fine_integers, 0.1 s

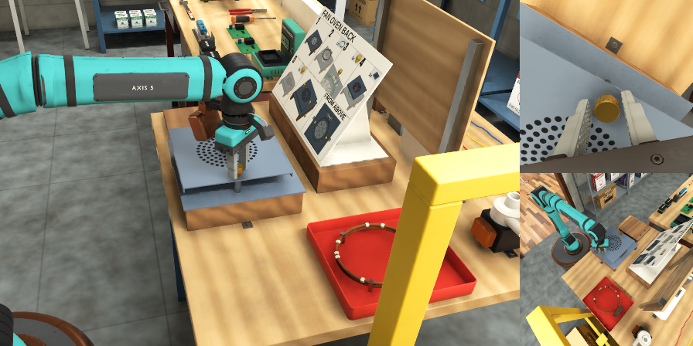R 640 -245 985, 0 0 -100, -96 -27 0, 34. Camera 26 -944 1649, 57 58 -59, 73 -68 3
64013,-24497,98485,-24996,18994,24,3351

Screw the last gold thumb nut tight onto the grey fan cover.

64004,-24523,98560,-25515,18285,19,3352
